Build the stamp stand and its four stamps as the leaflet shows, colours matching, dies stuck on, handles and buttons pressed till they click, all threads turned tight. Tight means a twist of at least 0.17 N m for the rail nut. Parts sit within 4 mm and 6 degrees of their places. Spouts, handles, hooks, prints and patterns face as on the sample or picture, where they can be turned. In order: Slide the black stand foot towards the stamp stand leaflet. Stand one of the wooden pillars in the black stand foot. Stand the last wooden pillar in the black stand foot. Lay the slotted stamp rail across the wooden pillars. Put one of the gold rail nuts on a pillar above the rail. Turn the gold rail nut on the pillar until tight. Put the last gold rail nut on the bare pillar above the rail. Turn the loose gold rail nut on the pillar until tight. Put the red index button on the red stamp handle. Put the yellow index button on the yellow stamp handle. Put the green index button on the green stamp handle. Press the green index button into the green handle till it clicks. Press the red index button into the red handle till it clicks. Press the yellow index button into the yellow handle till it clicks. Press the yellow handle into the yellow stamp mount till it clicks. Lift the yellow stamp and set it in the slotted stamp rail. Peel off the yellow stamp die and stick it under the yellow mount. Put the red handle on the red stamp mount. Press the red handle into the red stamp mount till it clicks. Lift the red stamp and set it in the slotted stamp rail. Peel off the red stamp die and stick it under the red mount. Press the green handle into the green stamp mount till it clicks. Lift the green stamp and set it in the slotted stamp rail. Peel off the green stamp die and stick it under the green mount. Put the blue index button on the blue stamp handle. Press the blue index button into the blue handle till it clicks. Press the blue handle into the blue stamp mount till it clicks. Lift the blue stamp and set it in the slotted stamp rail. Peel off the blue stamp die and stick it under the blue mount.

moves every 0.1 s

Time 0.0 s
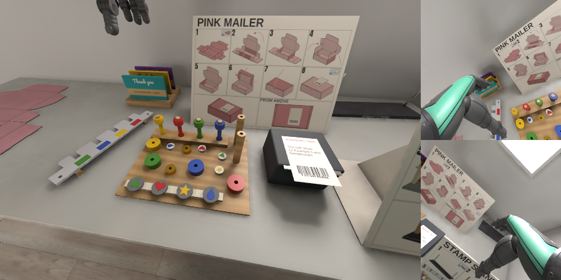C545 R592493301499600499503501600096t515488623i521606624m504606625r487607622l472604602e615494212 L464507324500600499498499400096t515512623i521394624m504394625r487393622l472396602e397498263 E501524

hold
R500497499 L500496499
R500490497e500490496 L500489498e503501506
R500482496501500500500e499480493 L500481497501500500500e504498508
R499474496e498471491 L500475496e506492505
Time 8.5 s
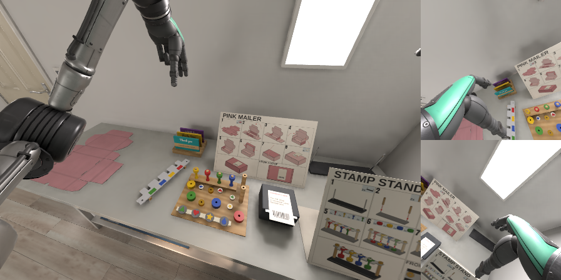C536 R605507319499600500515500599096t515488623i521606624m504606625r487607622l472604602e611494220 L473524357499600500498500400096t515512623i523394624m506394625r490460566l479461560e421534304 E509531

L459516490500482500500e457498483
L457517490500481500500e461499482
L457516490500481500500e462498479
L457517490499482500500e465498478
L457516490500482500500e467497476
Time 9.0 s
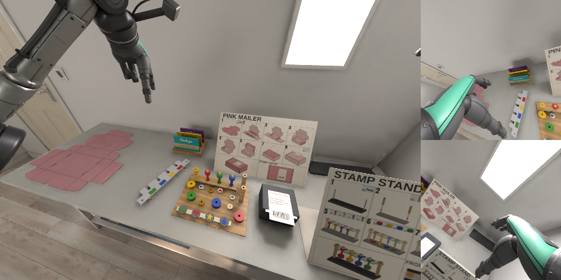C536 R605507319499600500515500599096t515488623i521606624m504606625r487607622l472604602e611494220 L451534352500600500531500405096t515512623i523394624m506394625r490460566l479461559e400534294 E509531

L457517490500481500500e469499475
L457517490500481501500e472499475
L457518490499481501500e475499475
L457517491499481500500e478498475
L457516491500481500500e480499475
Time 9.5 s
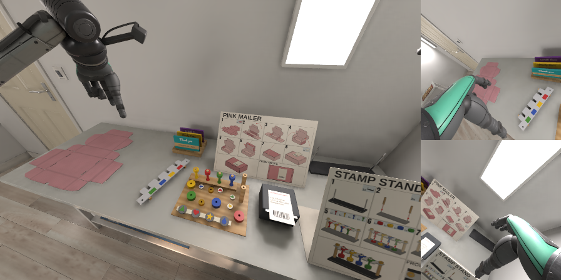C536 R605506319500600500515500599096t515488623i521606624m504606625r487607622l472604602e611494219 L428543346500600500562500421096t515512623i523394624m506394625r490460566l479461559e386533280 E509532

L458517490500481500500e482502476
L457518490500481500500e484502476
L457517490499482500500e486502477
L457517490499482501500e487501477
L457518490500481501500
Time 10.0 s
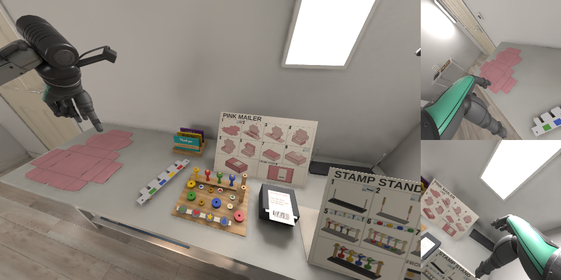C536 R605507319500600500515500599096t515488623i521606624m504606625r487607622l472604602e611494220 L405552341500600500584500446096t515512623i523394624m506394625r490460566l479461559e377534267 E509531

L461516491500482500500
L466514492500485500500
L474510494500489501500
L482507496500492501500
L491504498
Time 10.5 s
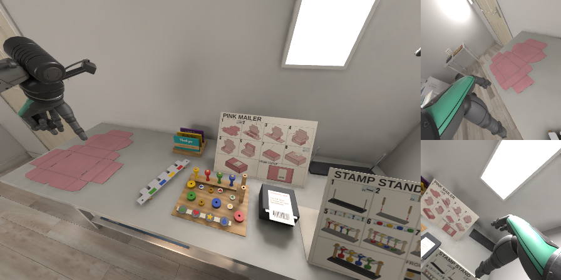C536 R605507319500600500515500599096t515488623i521606624m504606625r487607622l472604602e611494220 L391558338500600500594500466096t515512623i523394624m506394625r490460566l479461559e374535260 E509531

L497501499
L499500500500500500500
L500499500
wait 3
R501500499
R504501497500501500500
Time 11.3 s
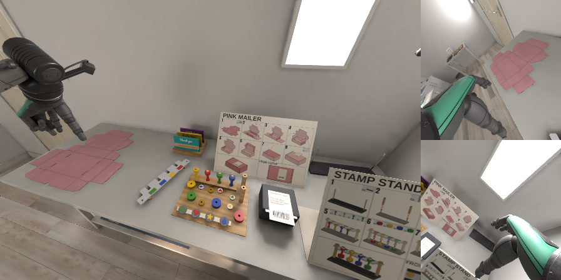C536 R606507319500600500515500599096t515488623i521606624m504606625r487607622l472604602e611494220 L391558338500600500594500467096t515512623i523394624m506394625r490460566l479461559e373535259 E509531

R508503494500502501500
R512505491500503501500e504505491
R516507489500504501500e504506488
R518509487501505502500e505509485
R519513485501505503500e507513484
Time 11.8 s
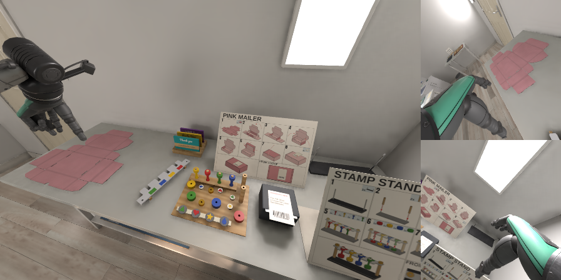C536 R613510314497600501522500598096t515488623i521606624m504606625r487607622l472604602e613498214 L391558338500600500594500467096t515512623i523394624m506394625r490460566l479461559e373535259 E509531

R519516484501505504500e508516483
R518519484500506504500e509518483
R515523485500505505500e509521485
R510527488500503505500e509524486
R505531491500502506500e510528490
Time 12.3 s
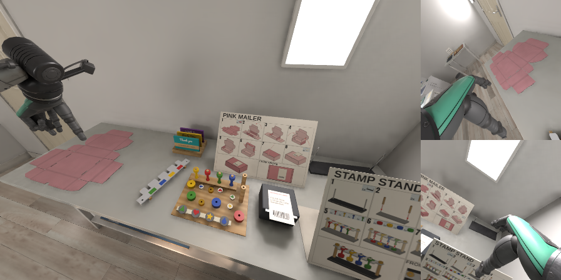C536 R620523307488599502530501595096t515488623i521606624m504606625r487607622l472604602e618508206 L391558338500600500594500467096t515512623i523394624m506394625r490460566l479461559e373535259 E509531

R498532494500501506500e510529492
R490533498500499507500 L500500500
R482532502500496507500e508530501
R474531506500494506500e508531507
R465528510500493505500e507528512
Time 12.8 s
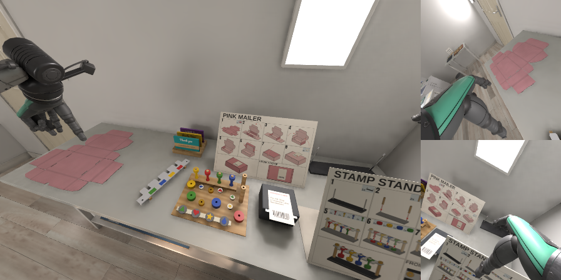C536 R610540308476597502524504597096t515488623i521606624m504606625r487607622l472604602e623525205 L391558338500600500594500467096t515512623i523394624m506394625r490460566l479461559e373536259 E509531

R457524512501491504500e507526517
R451522512501489502500
R446516512501487501500
R444513510501487500500e502514527 Le499500500
R443509507502486498500
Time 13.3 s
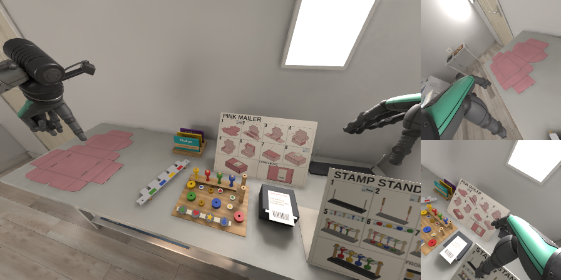C536 R583550314474597498503503600096t515488623i521606624m504606625r487607622l472604602e625537217 L391559338500600500594500467096t515512623i523394624m506394625r490460566l479461559e373536259 E509531

R443506504503486496500
R445507501502487495500e498506531
R449505498502487495500e498488523
R454504495502488494500e498482519 Le499499500
R460503493503489493500e496487519
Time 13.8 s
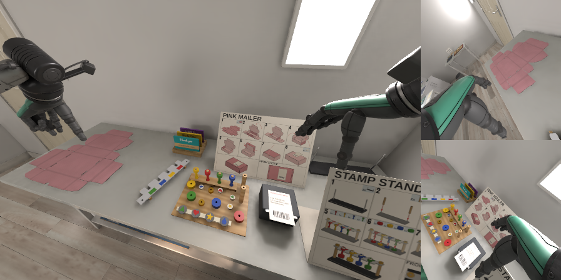C536 R557552313486599497479500598096t515488623i521606624m504606625r487607622l472604602e624536231 L391558338499600500594500467096t515512623i523394624m506394625r490460566l479461559e374536259 E509532

R465504492503490493500e496489518
R471505491502492494500e496489515
R476504492502493494500e496488513
R481504493501494495500e496491511
R486504494501495496500e497492507 Le500499499
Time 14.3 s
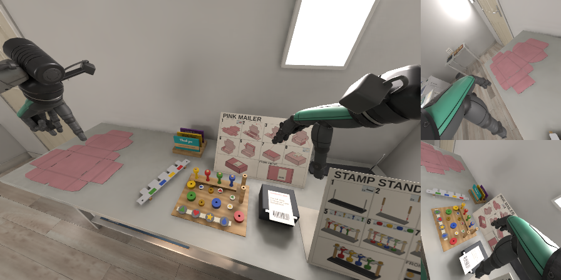C536 R544555309497600499466500594096t515488623i521606624m504606625r487607622l472604602e621530239 L391559338500600500594500467096t515512623i523394624m506394625r490460566l479461559e374536259 E509531

R491503495501497497500e497493504
R495501497501498498500
R498500499
hold
R500500500
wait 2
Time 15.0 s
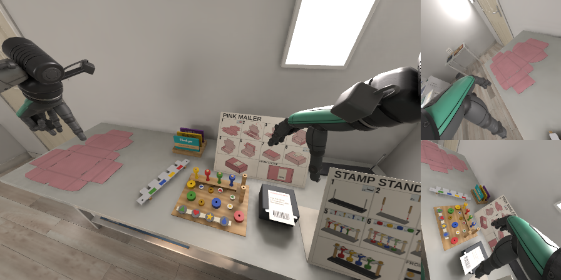C536 R542555308500600500464500593096t515488623i521606624m504606625r487607622l472604602e621528240 L391558338500600500594500467096t515512623i523394624m506394625r490460566l479461559e373536259 E509531

B500499496
B500498488
B501497476
B501495465
B501493454
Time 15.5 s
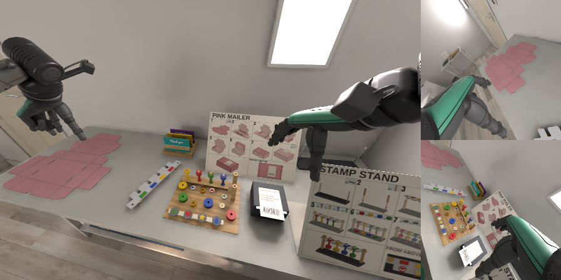C536 R542555308500600500464500593096t515488623i521606624m504606625r487607622l472604602e620528242 L391558338500600500594500467096t515512623i523394624m506394625r490460566l479461559e373536257 E509531

B501492445
B502491437
B502490430
B502489425
B501489421
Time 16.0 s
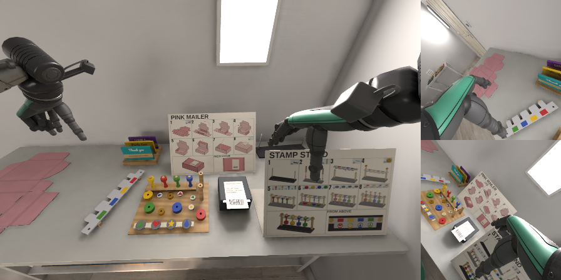C536 R542555308500600500464500593096t515488623i521606624m504606625r487607622l472604602e619528243 L391558338500600500594500467096t515512623i523394624m506394625r490460566l479461559e372536255 E509531

B501489419
B501488418
B502488420
B502489423
R500500500 B502490428
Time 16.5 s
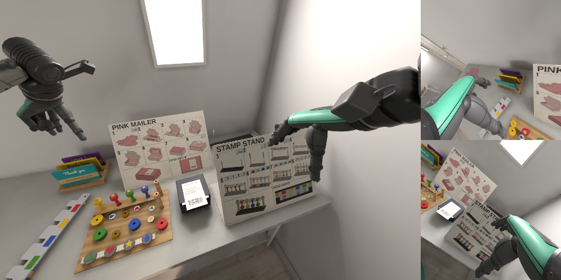C536 R542555308500600500464500593096t515488623i521606624m504606625r487607622l472604602e619528243 L391558338499600500594500467096t515512623i523394624m506394625r490460566l479461559e372536256 E509531

B501491434
B501492442
B501493451
B501494462
B501496473
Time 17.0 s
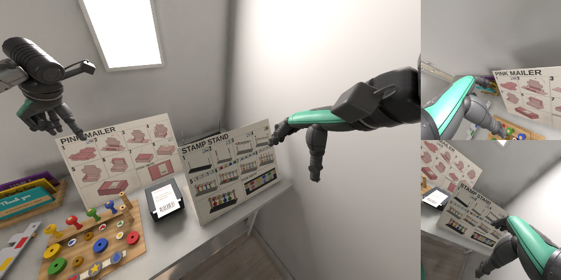C536 R542555308500600500464500593096t515488623i521606624m504606625r487607622l472604602e620528241 L391558338499600500594501467096t515512623i523394624m506394625r490460566l479461559e373536258 E509531

B501498484
B501499492
B503499489
B507498478
B511497463
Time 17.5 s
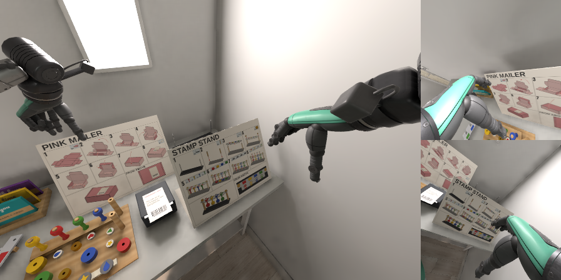C536 R542555308500600500464500593096t515488623i521606624m504606625r487607622l472604602e621528242 L391558338500600500594500467096t515512623i523394624m506394625r490460566l479461559e373536258 E509531

B514496450
B517494439
B520493432
B522493426
B522493423
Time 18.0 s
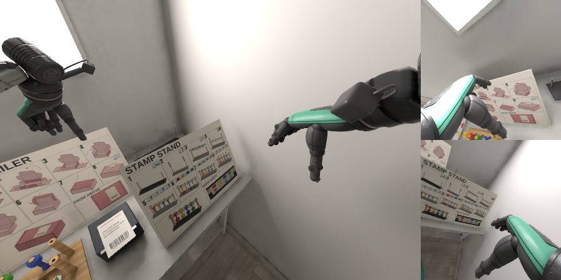C536 R542555308500600500464500593096t515488623i521606624m504606625r487607622l472604602e620528242 L391558338500600500594500467096t515512623i523394624m506394625r490460566l479461559e372536255 E509531

B522493423
B521493426
B520494431
B518494440
B515495450
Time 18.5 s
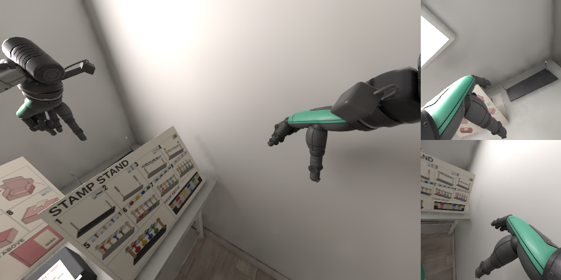C536 R542555308500600500464500593096t515488623i521606624m504606625r487607622l472604602e620528241 L391558338499600500594500467096t515512623i523394624m506394625r490460566l479461559e372536256 E509532

B511496462
B507498475
hold
hold
hold
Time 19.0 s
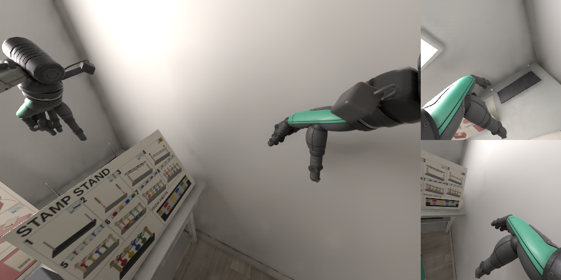C536 R542555308500600500464500593096t515488623i521606624m504606625r487607622l472604602e621528240 L391558338499600500594500467096t515512623i523394624m506394625r490460566l479461559e374536259 E509532

hold
hold
hold
L495502504
L488504509
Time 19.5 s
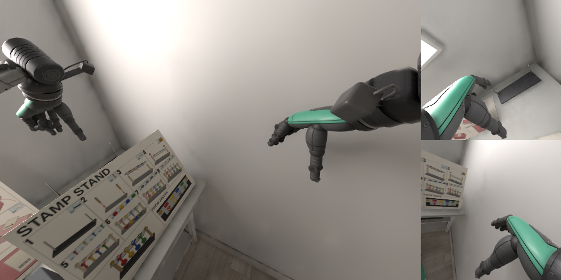C536 R542555308500600500464500593096t515488623i521606624m504606625r487607622l472604602e620528240 L389559339500600500594500466096t515512623i523394624m506394625r490460566l479461559e373536259 E509532

L477508517
L468512524500501500500
L463516529
L462519530501501500500
L464523527501501500500
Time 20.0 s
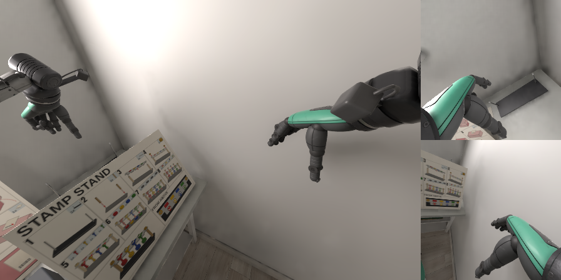C536 R542555308500600500464500593096t515488623i521606624m504606625r487607622l472604602e621528240 L372567352500600499594499465096t515512623i523394624m506394625r490460566l479461559e375537262 E509531

L469528524
L474535520
L479541517501501501500
L484546512
L488550509
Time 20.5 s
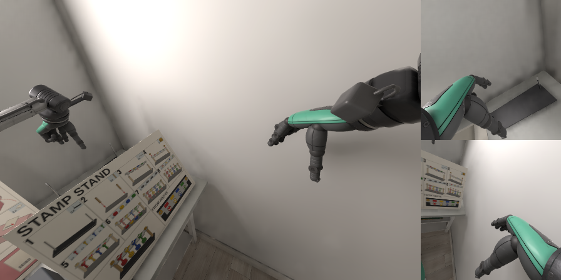C536 R542555308500600500464500593096t515488623i521606624m504606625r487607622l472604602e621528240 L361587361500600499593500464096t515512623i523394624m506394625r490460566l479461559e377541266 E509531

L491554507
L493555506e504508506
L495554504e505510508
L496550503
L497546501
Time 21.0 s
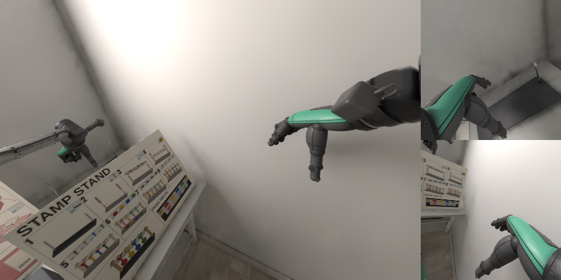C536 R542555308500600500464500593096t515488623i521606624m504606625r487607622l472604602e621528240 L358615363500600500593500464096t515512623i523394624m506394625r490460566l479461559e379547270 E509531

L499539501
L500528500
L500517500
L500507499
L500501500
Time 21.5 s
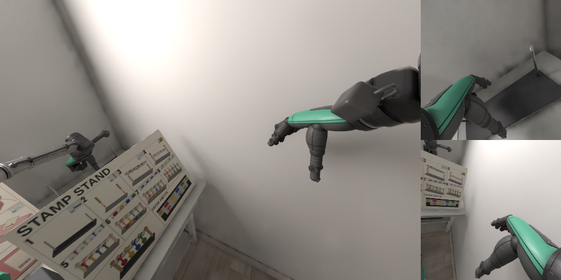C536 R542555308500600500464500593096t515488623i521606624m504606625r487607622l472604602e621528240 L357626363500600500593500464096t515512623i523394624m506394625r490460566l479461559e381552272 E509531

hold
hold
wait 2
Le500492503
Le500488504
L500499500e501488505
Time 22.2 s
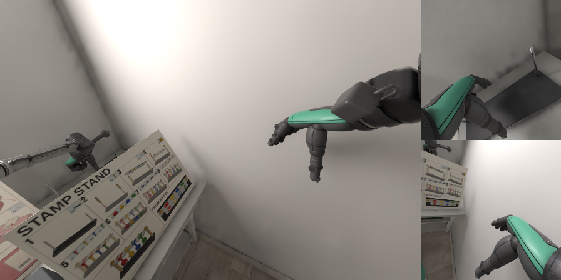C536 R542555308500600500464500593096t515488623i521606624m504606625r487607622l472604602e621528240 L357626363500600500593500464096t515512623i523394624m506394625r490460566l479461559e381549273 E509531

Le501490504
Le501490504
Le501490504
Le502489505
Le502490504
